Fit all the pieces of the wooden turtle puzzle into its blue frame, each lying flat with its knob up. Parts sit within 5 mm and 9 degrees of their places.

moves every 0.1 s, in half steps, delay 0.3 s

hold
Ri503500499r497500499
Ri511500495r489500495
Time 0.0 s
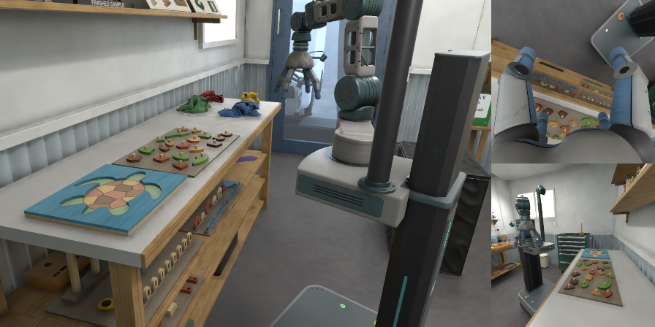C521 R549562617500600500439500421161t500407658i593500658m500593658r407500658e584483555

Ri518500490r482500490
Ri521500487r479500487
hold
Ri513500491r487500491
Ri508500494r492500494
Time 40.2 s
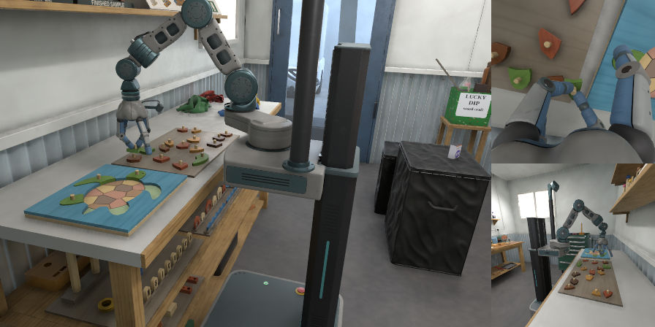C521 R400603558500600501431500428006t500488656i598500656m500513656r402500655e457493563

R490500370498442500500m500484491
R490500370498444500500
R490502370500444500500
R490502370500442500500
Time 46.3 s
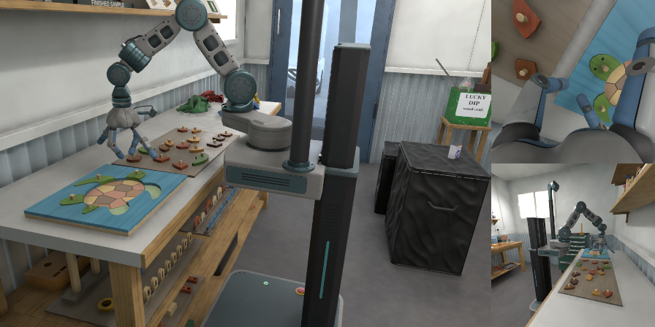C521 R398605551500600500443500418025t500478657i624500638m500522657r376500638e455495562

R507500616502548498500
R507502606500544500500e509514552
R504502584500536500500
R504506564500526500500
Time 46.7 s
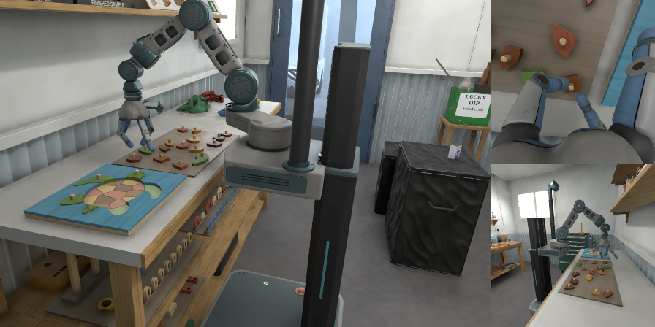C521 R400605578500600500416500446025t500478657i624500638m500522657r376500638e456496573

R501514536502516500500
R500520518
R500522506502502500500
R500522502
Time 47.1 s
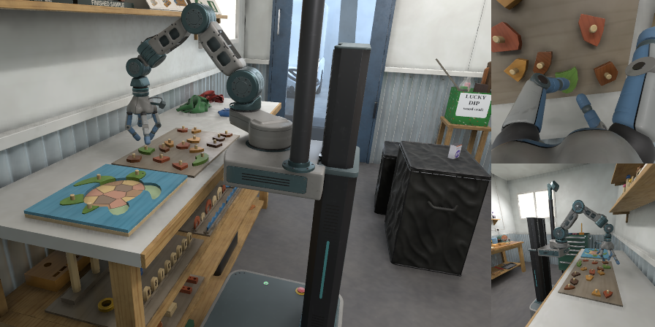C521 R401606594500600499406500466025t500478657i624500638m500522657r376500638e457498580

R500514500
hold
hold
R500516498t500505500m500496500
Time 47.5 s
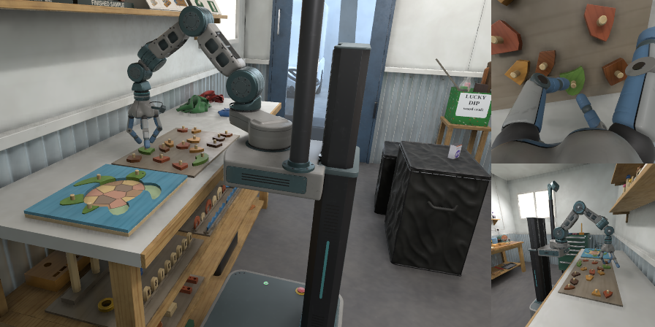C521 R401610596501600500405501470025t500478657i624500638m500522657r376500638e455500581

R500530500498500500500
R500526500t500505500m500496500
Rt500505500m500496500
R500502500m500496500
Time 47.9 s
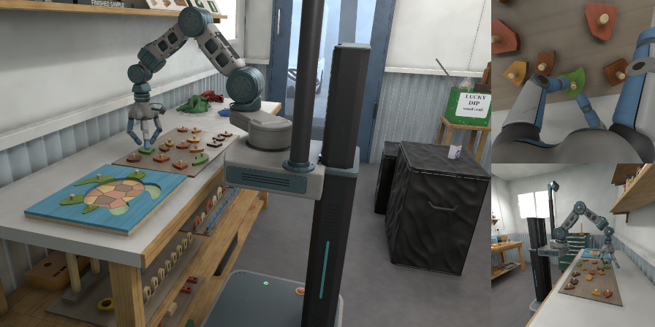C521 R401613596501600500405501470022t500480657i624500638m500521657r376500638e453502582

Rt500501500m500498500
Rt500507496i498500502m500489495r501500501
Rt500501500i500500501m500498500r500500499
Rt500506497i498500502m500491496r501500501
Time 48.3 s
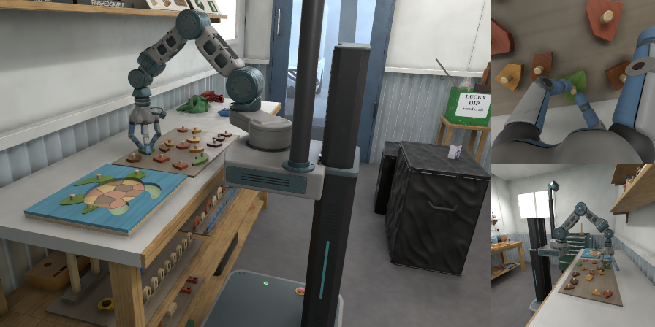C521 R401616596500600500405500470012t500485658i624500638m500517657r376500638e452502582

R500498500t500512494i495500504m500482490r505500504
R500486500t500518489i493500506m500474483r507500506
R500472498t500515491i493500506m500477485
R502458490500494500500t500514492i493500505m500479487r507500505
